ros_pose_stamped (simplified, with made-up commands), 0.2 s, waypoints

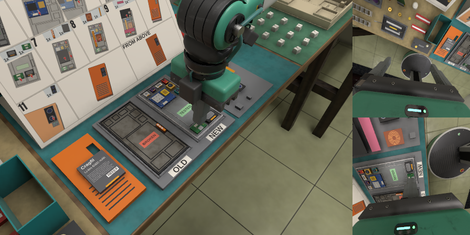R 440 -204 47, 0 0 -100, -97 23 0, 0. L 499 183 234, 0 0 -100, 0 -100 0, 110. Camera 306 128 467, 31 -56 -77, -87 -49 1
right_pose: {position: {x: 0.4397, y: -0.2037, z: 0.0473}, orientation: {x: -0.619, y: 0.785, z: 0.002, w: 0.000}}
right_gripper: {position: 0.0000}
left_pose: {position: {x: 0.4990, y: 0.1832, z: 0.2341}, orientation: {x: -1.000, y: 0.000, z: 0.001, w: 0.001}}
left_gripper: {position: 0.1100}

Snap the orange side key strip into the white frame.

right_pose: {position: {x: 0.4586, y: -0.1923, z: 0.0485}, orientation: {x: -0.619, y: 0.785, z: 0.002, w: 0.000}}
right_gripper: {position: 0.0280}
left_pose: {position: {x: 0.4989, y: 0.1833, z: 0.2340}, orientation: {x: -1.000, y: 0.000, z: 0.000, w: 0.001}}
